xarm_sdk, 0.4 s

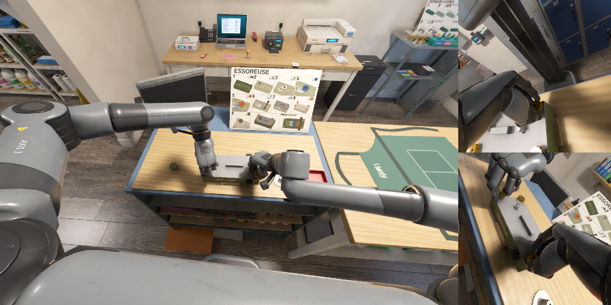R 452 -67 85, 1 -1 -100, 81 58 0, 17, tips 17 30 124, 25 64 124, 6 63 125, -13 40 61. L 444 136 84, 0 1 -100, 91 40 0, 17, tips 16 -29 123, 25 -62 125, 6 -63 124, -13 -40 60. Base. Head 6 53. Camera 124 7 643, 60 6 -80, 10 -99 0
right.set_servo_cartesian([451.8, -67.3, 84.7, -179.8, 0.9, 125.8])
right.set_gripper_position(151)
right.move_thumb(16.5, 30.1, 123.6)
right.move_index(25.1, 64.0, 124.5)
right.move_middle(5.6, 63.2, 124.7)
right.move_ring(-13.2, 40.4, 60.9)
left.set_servo_cartesian([443.7, 135.6, 84.3, 180.0, -0.7, 113.9])
left.set_gripper_position(149)
left.move_thumb(16.2, -29.0, 123.2)
left.move_index(24.9, -62.2, 124.6)
left.move_middle(5.6, -62.6, 124.5)
left.move_ring(-13.2, -40.0, 60.5)
base.move(0.0, 0.0, 0.0)
head.move(6.0, 53.1)

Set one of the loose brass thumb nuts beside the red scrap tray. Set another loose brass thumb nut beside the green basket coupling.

right.set_servo_cartesian([451.5, -68.0, 84.7, -179.8, -0.1, 163.6])
right.set_gripper_position(22)
right.move_thumb(18.0, 45.8, 119.4)
right.move_index(24.1, 57.2, 122.6)
right.move_middle(5.6, 54.9, 121.4)
right.move_ring(-13.2, 40.4, 57.9)
left.set_servo_cartesian([443.3, 135.1, 85.2, 180.2, -0.1, 151.2])
left.set_gripper_position(20)
left.move_thumb(18.6, -44.8, 118.7)
left.move_index(23.9, -53.4, 121.9)
left.move_middle(5.6, -55.6, 121.8)
left.move_ring(-13.2, -41.0, 56.8)
